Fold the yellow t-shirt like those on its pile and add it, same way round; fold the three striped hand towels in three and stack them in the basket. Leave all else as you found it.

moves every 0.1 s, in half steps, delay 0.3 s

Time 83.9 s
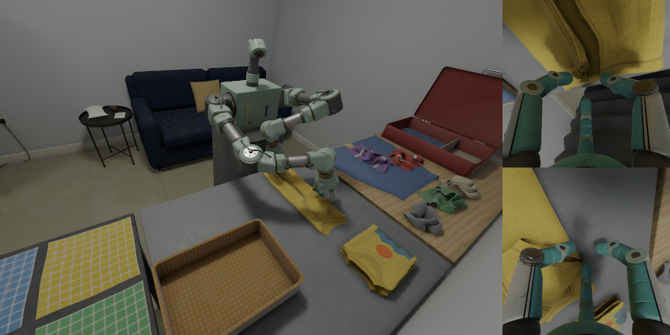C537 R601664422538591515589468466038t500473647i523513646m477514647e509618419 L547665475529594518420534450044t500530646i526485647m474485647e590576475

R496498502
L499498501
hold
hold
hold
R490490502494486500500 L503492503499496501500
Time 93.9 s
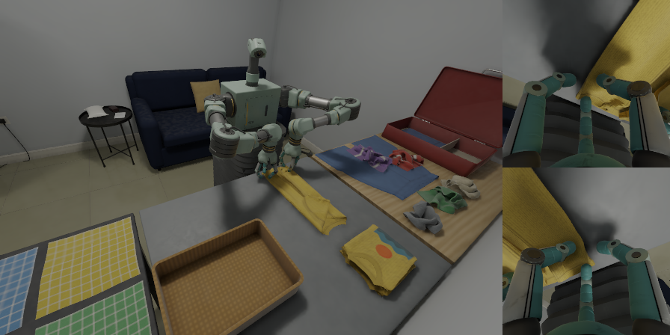C537 R531669457501600500412501547034t500475647i522512647m478513646e484595407 L564669477499600500503500400034t500524647i521488647m478487646e627591501

R507504493t500505500i496497500m504498500 L504504493t500495500i495503500m504503500
R507504493t500506500i495497500 L505504491t500494500i495503500m504503500
R505504491t500505500i495497500m503497501 L505504491t500494500i495503500m504503500
R504504493t500505500i495497500m503497501 L504504490t500495500i494503499m504503500
R504504493t500505500i495497500 L504504493t500494500i494503499m504503500
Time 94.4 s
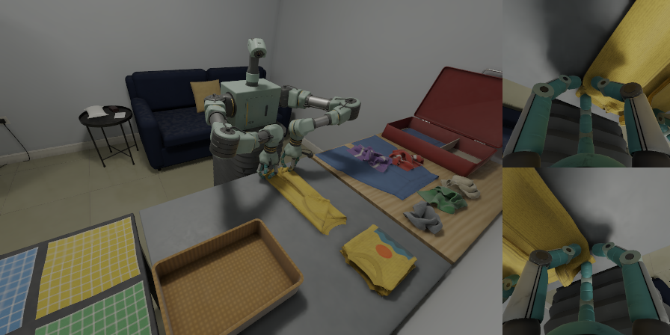C537 R532669456501600500412501547020t500483647i515509647m483511646e484595407 L564669475499600499503499400019t500516647i514492647m483489647e627591501

R502504494t500505500i495497500m504496500 L502504494t500494499i494503499m504504500
Rt500506499i494497499m500499499 Lt500494500i495504500m499501500
R500504497t500501500i494496499 Lt500499499i494504499
Rt500500499i493495498 Lt500498499i497503498m501503499
Lt500486492i483512488m516511491
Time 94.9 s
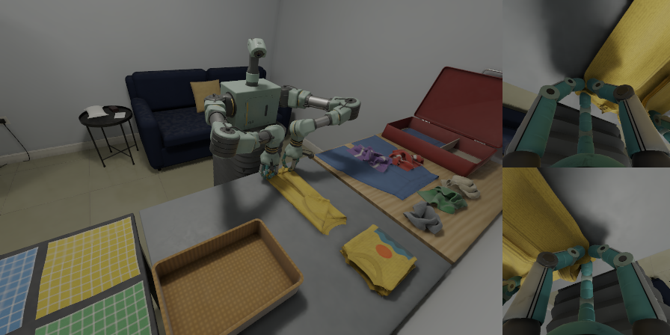C537 R533669455501600500412501547010t500490647i510506648m486509647e484595407 L565669473499600499503499400008t500509647i509494648m487491647e627591501

Rt500507497i491493494m506495497 Lt500476485i471518475m529518480
Rt500519490i478486483m520487488 Lt500469478i463523463m535521470
Rt500528482i467480468m531481476
Rt500530478i465478463m532481472
Rm531481473 Li464523464
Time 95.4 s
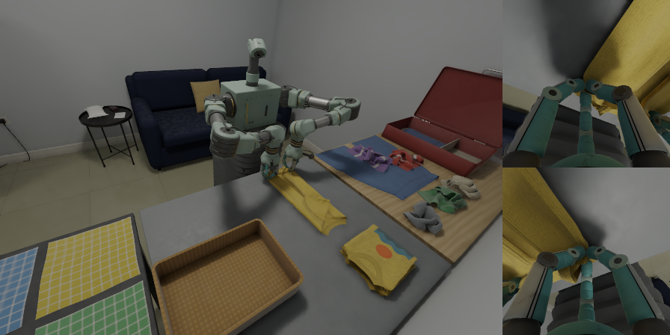C537 R534669454501600500412500547007t500490647i506505648m486509646e484595407 L565669473499600499503499400003t500507647i507494648m490493645e627591500

Rt500529479
Ri466478464
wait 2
R497492500 L501494501
R498484496501500499500 L504486498500500500500
R500478494 L505478497
R501474493 L507474495499500501500
R501472493501500499500 L505472497
R502470494501500499500 L505472497
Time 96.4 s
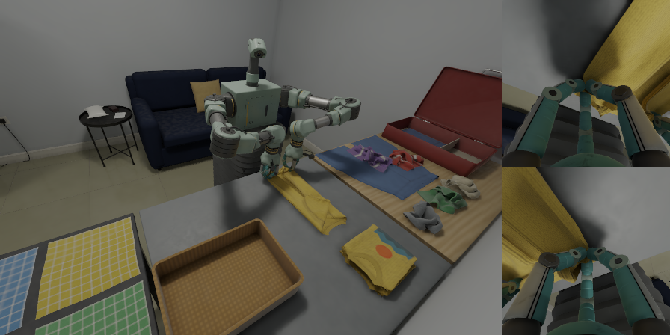C537 R534669454501600500412501547003t500492646i505505647m489508645e484595407 L565669473499600499503499400002t500507646i507494648m491493645e627591501

R502470494 L505470497500500503500
R502472494503500497500 L504472496
R501480496 L503478497
hold
R499492499500500500500
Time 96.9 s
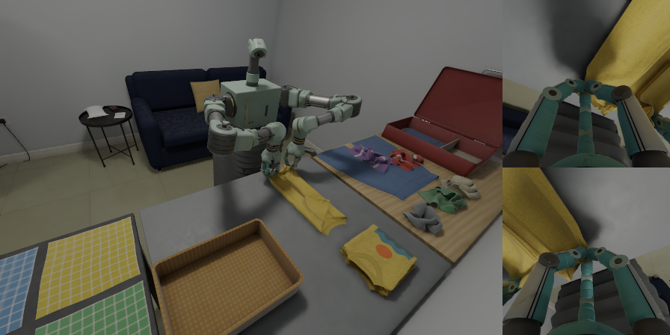C537 R534664453502600501412501547002t500492646i505505647m489507645e481592407 L566664472499600499503499400002t500507646i507494648m491493645e628587503

hold
R499496501
hold
R500496500 L500496500
R504488493 L505486494
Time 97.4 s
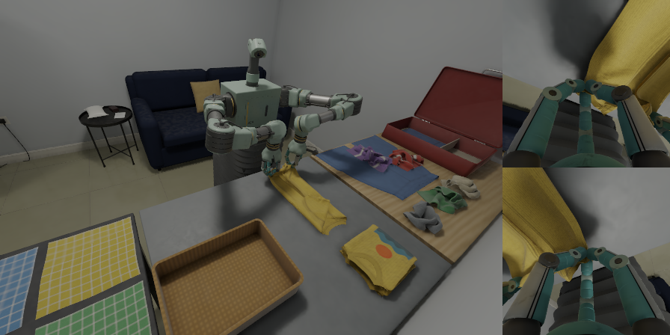C537 R535661452503600502412501547002t500492646i505505647m489507645e480590407 L567662471498600499503499400002t500507646i507494648m491493645e628586504

R509476487 L509476487
R513466479 L514466481497500500500
R516462476 L516460476
R517460475 L517458475
R517460475 L517458475
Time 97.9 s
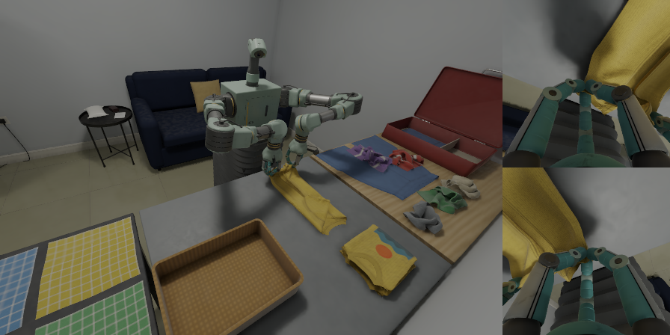C537 R535660450502600502412501547002t500492646i505505647m489507645e480589407 L568660470498600499503499400002t500507646i507494648m491493645e628585504

R517460475 L517458475
R516460476 L517460475
R517462472 L518462473
R519466469 L521466468
R520470465 L522468466
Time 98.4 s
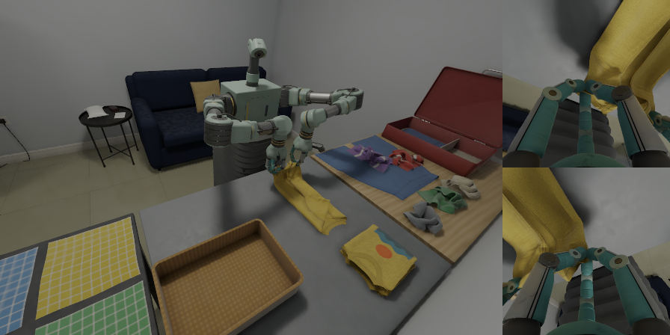C537 R539653445502600502412501547002t500492646i505505647m489507645e479584408 L571652465497600498503498400002t500507646i507494648m491493645e628580506

R522470463 L522470463
R522472463 L522470463
R522472463 L522470463
R522470463 L523472465
R523470462 L523472465
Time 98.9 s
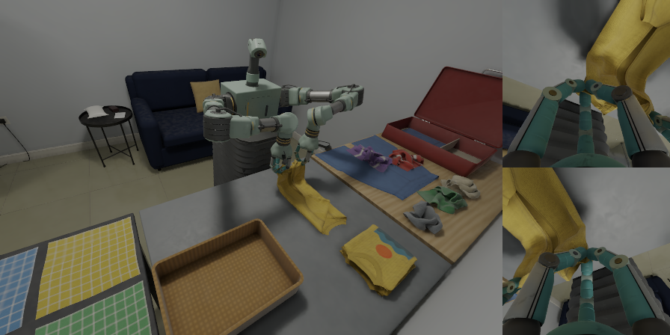C537 R543647439502600502412501547002t500492646i505505647m489507645e478580408 L575647458497600498503498400002t500507646i507494648m491493645e628577506

R523476462 L525478463
R524484460 L524482460
R524488460 L524488460
R524490460 L524490460
R524492460 L524492460
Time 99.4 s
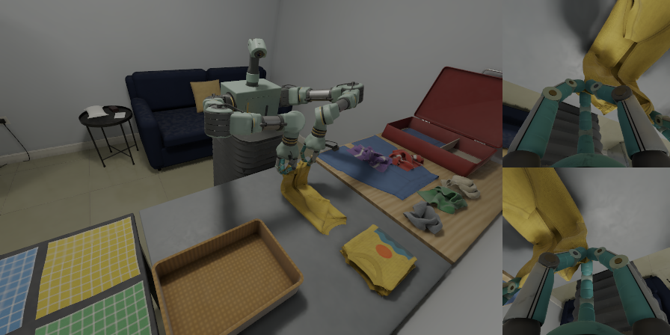C537 R547642432502600502412501547002t500492646i505505647m489507645e479577409 L580642451497600498503498400002t500507646i507494648m491493645e626574506

R524492460499500499500 L524492460
R524492460 L524492460
R526492459 L526494462
R526498459 L526500462
R524506460 L526508462
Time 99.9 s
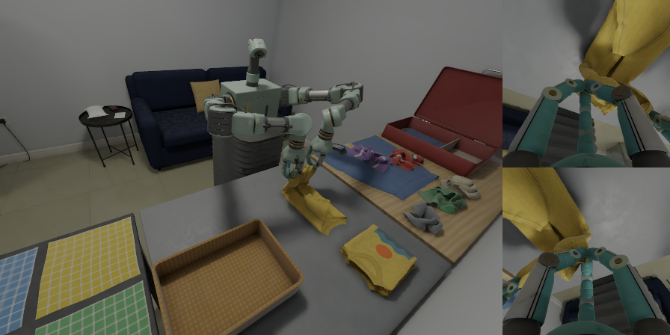C537 R552641424502600502412501547002t500492646i505505647m489507645e481576410 L585640443497600498503498400002t500507646i507494648m491493645e624573503

R524514460 L526514459
R524518460 L526516459
R524518460 L524518460
R524518460 L524518460
R524518460 L524518460
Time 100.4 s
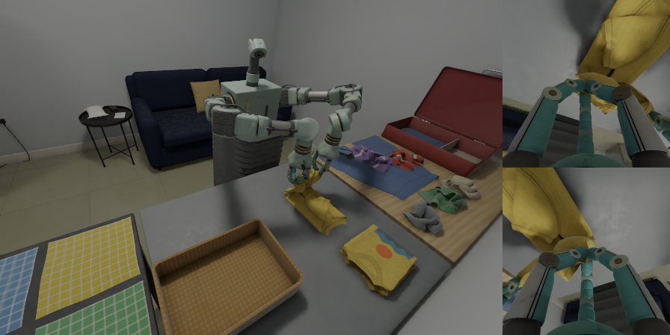C537 R557642416503600502412502547002t500492646i505505647m489507645e485577411 L590642435497600498503498400002t500507646i507494647m491493645e622574500

R524518460 L524518460
R523522462 L525522463
R522528463 L523526465
R522532463 L523530465
R522532463 L523532465
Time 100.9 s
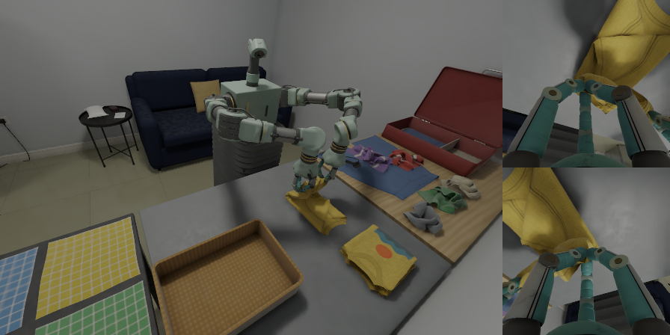C537 R562645408503600502412502547002t500492646i505505647m489507645e490580411 L594645427497600498503498400002t500507646i507494647m491493645e619578495

R522532466 L522532466
R520532465 L522532466
R521536468 L521536468
R519540469 L519542469
R518544471 L519544469
